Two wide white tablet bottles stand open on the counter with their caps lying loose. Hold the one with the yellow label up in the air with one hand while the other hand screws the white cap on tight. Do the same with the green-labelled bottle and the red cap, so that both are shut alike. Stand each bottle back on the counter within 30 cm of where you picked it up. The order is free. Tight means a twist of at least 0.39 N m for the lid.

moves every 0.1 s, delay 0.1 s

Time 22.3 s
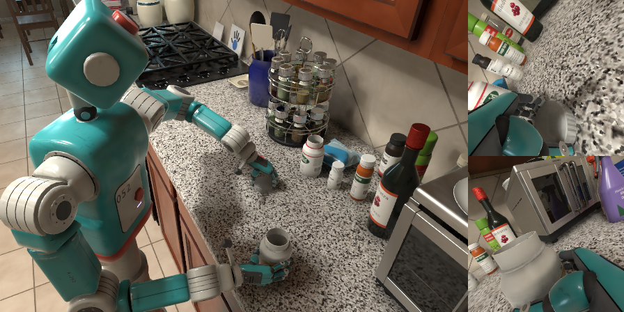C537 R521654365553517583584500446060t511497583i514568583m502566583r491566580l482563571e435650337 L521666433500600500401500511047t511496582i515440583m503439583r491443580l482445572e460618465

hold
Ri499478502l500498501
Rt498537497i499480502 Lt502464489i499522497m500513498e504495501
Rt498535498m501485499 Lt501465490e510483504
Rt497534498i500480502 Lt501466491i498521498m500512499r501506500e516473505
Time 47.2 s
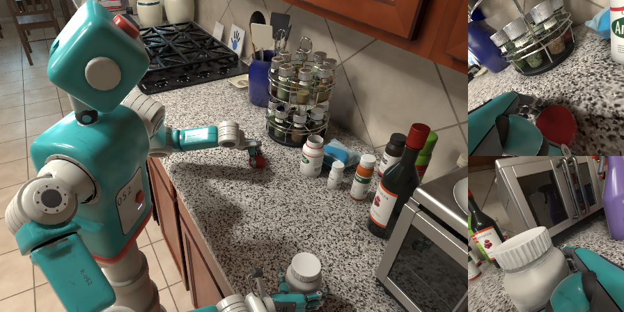C537 R534654349545523586589497454063t510483577i514582574m502578578r491578576l481576563e454631311 L518665461537592487469499405061t510504582i514433583m503434583r492433580l481434569e446641450

Ri500497502m500502499l500502498
Rt500501501
Ri500499501
hold
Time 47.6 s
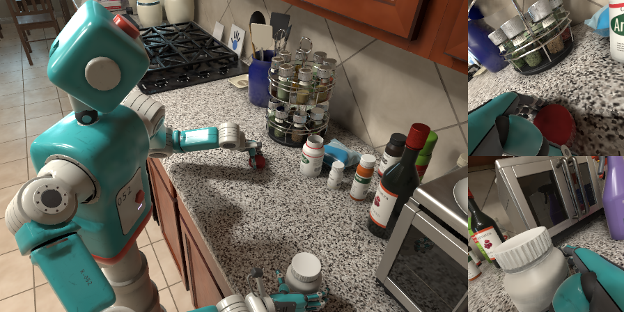C537 R534654349545523586589497454063t510481575i514580575m502581576r492581574l481578560e454631311 L519666461537592487469499405061t510504582i514433583m503434583r492433580l481434569e446641450

hold
hold
L499499500
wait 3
Lt500496500i500504500m500505500r500505500l500514503
hold
Ll500512502
Lt500497500i500503500m500505500r499504500l501508501
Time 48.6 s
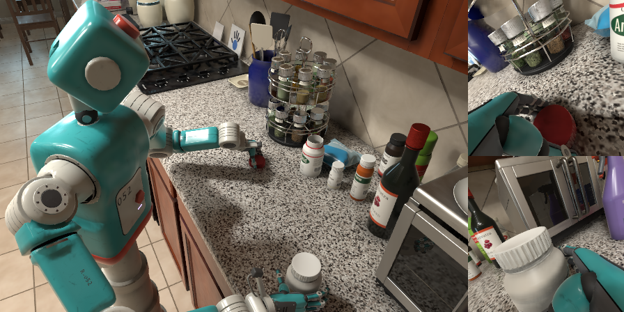C537 R534654349545523586589497454063t510481575i514580575m502581576r492581574l481579560e454631311 L519666461537592487469499405054t510501583i513437583m503437583r492437580l481444571e446641450

Lt500496500i500503500m500505500r499505500l500507501
Li500504500m500505500l500506500
Lt500497500m500505500r500505500l500505500
Lt500502500i500503500m500500499r500505500l500505500
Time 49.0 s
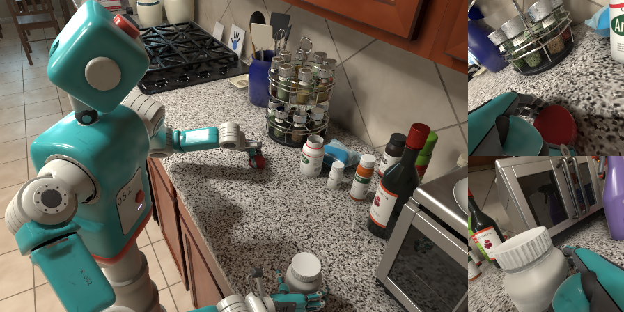C537 R534654349545523586589497454063t510481575i514580575m502581576r492581574l481579560e454631311 L519666461537592487469499405047t510498582i513440583m503441583r491442580l482453572e446641450

Li500503500m500499500r500505500l500505500
Li500503500m500499500r500505500l500505500
Li500503500r500505500l500506500
Li500503500r500505500l500505500
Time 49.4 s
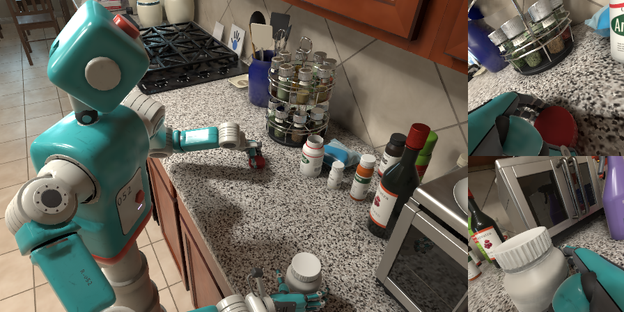C537 R534654349545523586589497454063t510481575i514580575m502581576r492581574l481579560e454631311 L519666461537592487469499405049t510501582i513443583m503441583r491447580l481459572e446641450

Lt499500500i500504500r501500500l500506500
hold
Lt499498501i501500500r500499500l500499501
Lt501485501i500505500m500504500r500501500l501482500
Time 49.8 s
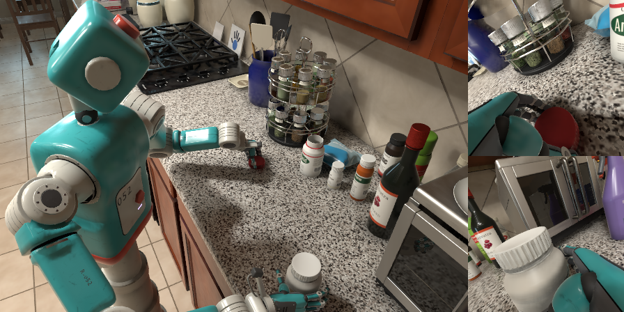C537 R534654349545523586589497454063t510481575i514580575m502581576r492581574l481579560e454631311 L519666461537592487469499405049t510503582i514446583m503441583r492449581l481465572e446641450

Lt502472498i500511498m500507499r500503499
Lt502466495i499517497m500509499r500504499
R495497495 L499492497500502500500t501470495i499519496r500507499
R490494486 L499479492500504500500i499520496m500508499
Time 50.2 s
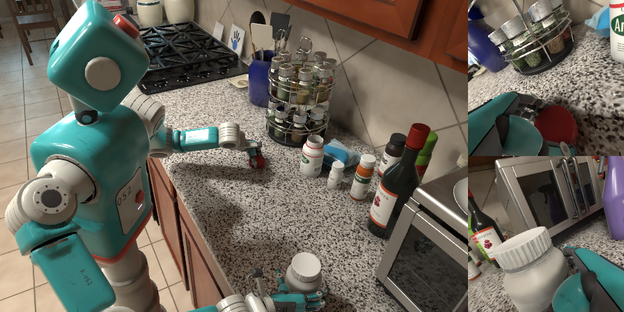C537 R534654349545523586589497454063t510481575i514580575m502581576r492581574l481579560e454631311 L519665461537592487469499405043t512497583i514445583m502443583r491448580l482448573e446641450

R487491478 L498475477501508500500e504495506
R485490474 L497483456500513500500e506499501
R486491476 L497493441500516500500t499471495r502506499e509505495
R489492482 L497497436500516500500e513508490
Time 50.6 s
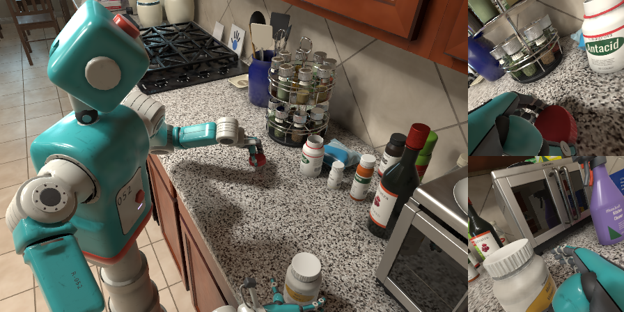C537 R530651341545523586589497454063t510481575i514580575m502581576r492581574l481579560e450627304 L518658451535592483458500409043t512497583i513445583m502444583r491449581l482447572e447640451

R492494489 L497499436500516500500e517510486
L498500436499516500500e520511481
L498500436499516500500t498471495e523512476
L498499436500516499500e524512471
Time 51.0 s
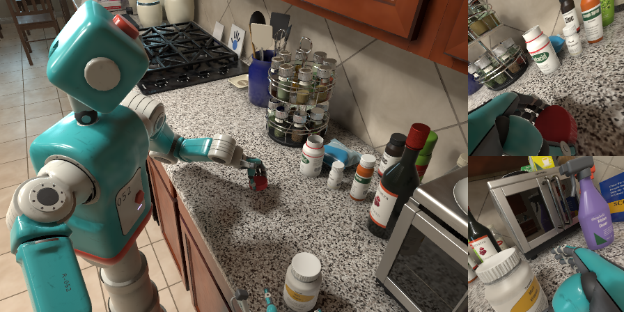C537 R527649335545523586589497454063t510481575i514580575m502581576r492581574l481579560e448623300 L518658420529592475436499423043t512497583i514446583m502444583r491449581l482447572e456645443

L497499436500516499500e523512467
L497500437499516500500e521509464
L497504445499515500500t498471495m501507499e516506468
L498511458500513500500
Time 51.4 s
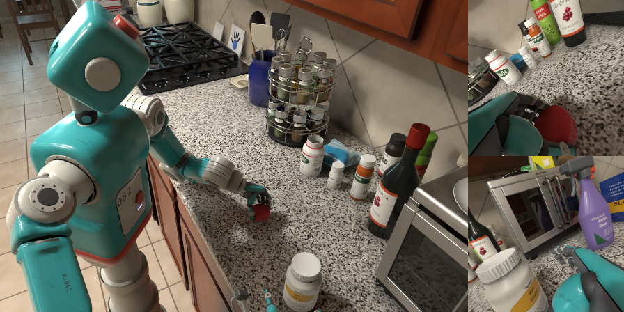C537 R527649335545523586589497454063t510481575i514580575m502581576r492581574l481579560e448623300 L517658393523592469420500440043t511498583i514446583m502444583r491449581l482447572e464649429

L498517474500509500500
L498518489499506500500
L498514498
L499506502
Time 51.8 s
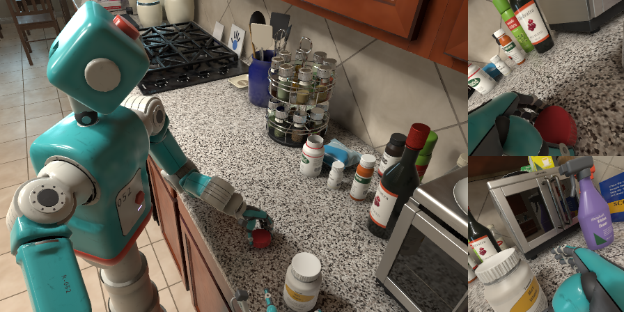C537 R527649335545523586589497454063t510481575i514580575m502581576r492581574l481579560e448623300 L517664383520592466414500450043t510498583i514446583m503444583r491449581l482447572e464650427

hold
hold
R499499501
hold
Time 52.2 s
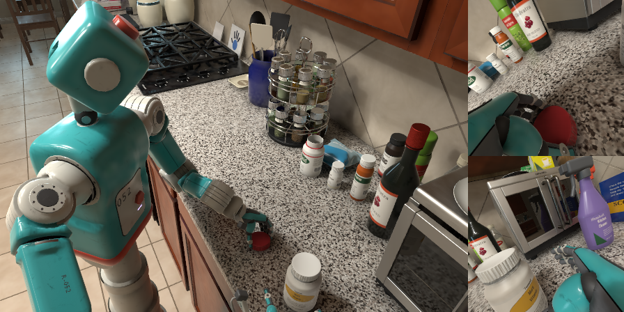C537 R527649335545523586589497454063t510481575i514580575m502581576r492581574l481579560e448623300 L517665383519592466413500450043t510498583i514446583m503444583r492449580l482447572e463650427

Lt499474496i499514497r501505499
Lt499483500i499502499m500500499r501503499
Lt500504500i500483496m500488497r501495500l499494499
Lt500519493i500474492m500474492r500479496l498484494
Lt501526488i500473490m500473490r499470491l497475487
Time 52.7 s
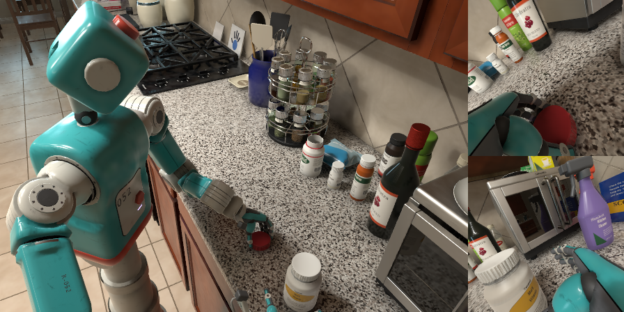C537 R527649335545523586589497454063t510481575i514580575m502581576r492581574l481579560e448623300 L516665383519592466413500450051t510499583i514438581m503438581r492445580l481444572e463650427

Lt499521489m500481492r500473490l498477485
Lt500511492i500490493m500491495l500486489
Lm500495497r501491495l501494494
Lt500502498i500497498r500495497l500497496
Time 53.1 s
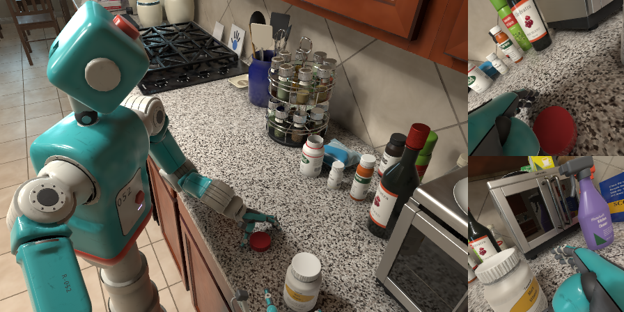C537 R527649335545523586589497454063t510481575i514580575m502581576r492581574l481579560e448623300 L517665383519592466413500450063t510522572i514416572m503415573r492417571l479420558e463650427

R498492500499500500500t500507505i500489507m500488507r500488506l500490508 L500492502t500496504i500504504m500505504r500504503l501503503
R497479498497499501500t500512506i500488507m500488506 L500479504500499499500i500504504m500505504r500505504
R495465501492497502500m500488505r500489505l500490507 L502472517497493494500t500496503i500505504m500505504r500505504
R493455509485495503500t500508503i500494502r500496502 L506474536492486486500t500498501i500504502m500503502r500502502
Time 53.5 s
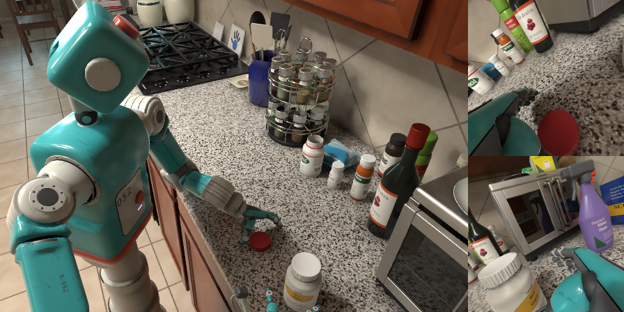C537 R527643334544526586589497455063t510489580i514572581m502571582r492571579l481570567e446619297 L517660385521591466414501449063t510520574i514417574m503417575r492417572l481423561e464650428

R492457525478492505500t500506502m500501500r500498501e504480494 L509481552489480481500t500498500i500504502m500502500e479494533
R491470543472490506500t501516503i500492502m500498501r500499500e518482503 L510486559487478479500t500501499i500501501m500501501e473492534
R492484554467489507500t500501500i500498501m500498500 L511489560487477478500t500498501i500502501m500502501r500501500e471492527
R492495557466489507500t500510502i500493502m500494501l500502499 L512491559488477479500t500490505i500506503m500504502e472493517
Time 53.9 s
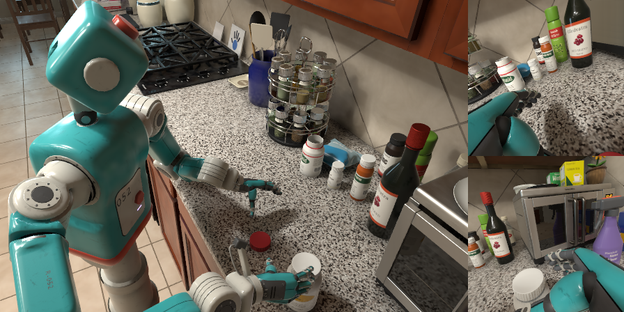C537 R523629346531557576595490469056t510501583i514565583m502568583r492568580l482565569e452612298 L522652406555575463434511425063t510519574i514420575m503419576r492418574l481423561e453647441

R492504557466489508500t500493499i500503499m501500500 L512492558488478480500t500499501i500501500m500501500e476495509
R491512555466489508500t500494499 L511492557488479480500t500495503i500503502m500502501e482498503
R489520552466489507500m500503499 L512491556489479480500t500505498i500496498m500497499e490502497
R489526549467489507500 L513491556489480481500t500504498e499505492
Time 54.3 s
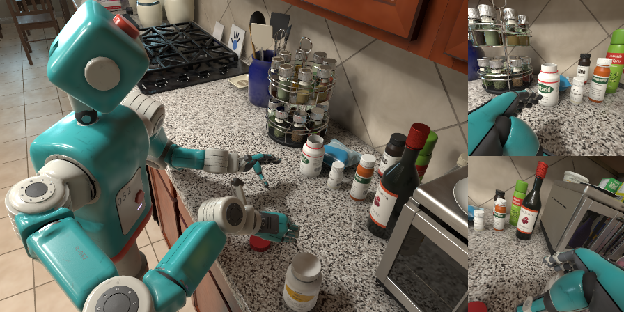C537 R521632367515587547599490488057t510498583i514563584m503566583r492568580l482567569e466607308 L527648428581552472461512409063t510515577i514423577m503421577r492419574l481423561e445645444

R491530540471490506500 L516495549490481482500e509508487
R493532527478492505500 L520500538491483484500e520510482
R495530514485495503500 L521504523493487488500e525509480
R497524505491497502500 L520506508495491492500e525506481
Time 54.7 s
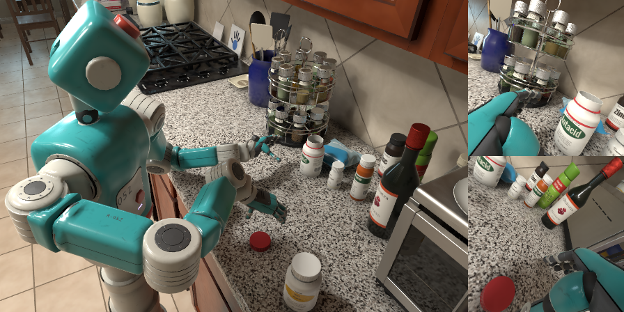C537 R517646383502600506600498506062t510494582i514564584m502568582r492568580l482567569e478606331 L537646451597523492492503400063t510519575i514420575m503419576r492419574l481423561e450649437

R498515500496498501500 L514505500498495495500
R498507499
R498501500500500500500
L498500500
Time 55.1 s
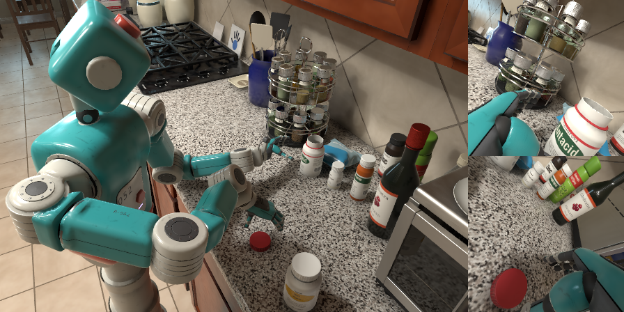C537 R517652384500600500600500508062t510494582i514565584m502568582r492568580l482567569e478607333 L542648452598517498498500400063t510519575i514420575m503419576r492419574l481423561e454650434

hold
L499499499
hold
R498500499
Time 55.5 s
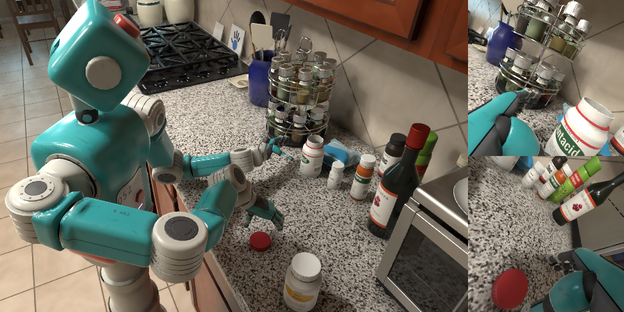C537 R517652384500600500600500508062t510494582i514565584m502568582r492568580l482567569e478607333 L542648452598517498498500400063t510519575i514420575m503419576r492419574l481422561e454650434

hold
hold
hold
R498507499t500504501i500501500m500498501r500499500l500499500 L508501498t500496502i500504503m500505503r500504503l500504503
R497515499t500510502i500498501m500496501 L518503498t500495503
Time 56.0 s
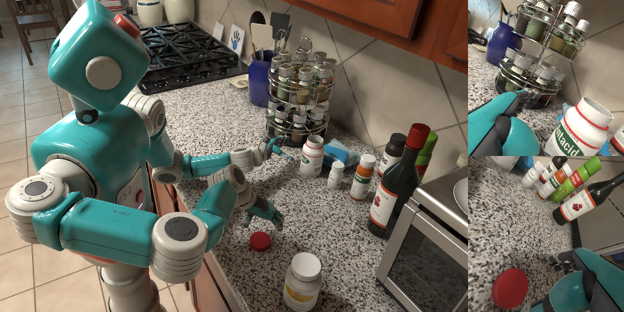C537 R516653384500600500600500508061t510495582i514565584m502568582r492568580l482567569e478608333 L543648452598517498498500400063t510518575i514420576m503420577r492420574l481423562e456650433

R497520500500501500500t500503501i500502500m500498501 L524503498i500505503m500505503r500505503
R497521500t500498499m500500499 L524503498m500503502
R497518499m500501500 L522503499i500502501l500499499
R497515499 L518503499t500498501m500501500
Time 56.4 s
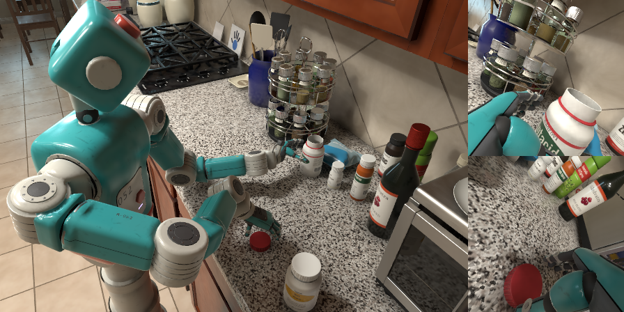C537 R516661384500600500600500507057t510498583i514565583m503565583r492567580l482564570e477612334 L553650451598517498498500400063t510514578i514425579m503425580r492424577l482428565e464649431

R498511499m500501500 L513501499t500492503i500507503m500504501
R498508499 L508500499t500499500i501500500m500501500
R498504500 L504500499t500492502i500504502m500502501
L500499500t500504499i500497499m500498500
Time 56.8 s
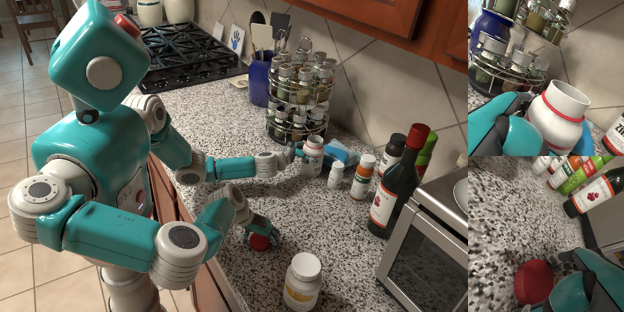C537 R516666384500600500600500507060t510496582i514565583m502567583r492567580l482565570e477615335 L558651451598517498498500400063t510509580i514428580m503427580r492425577l482429566e470647429

hold
Lt500505498l499498498
L498499499
hold
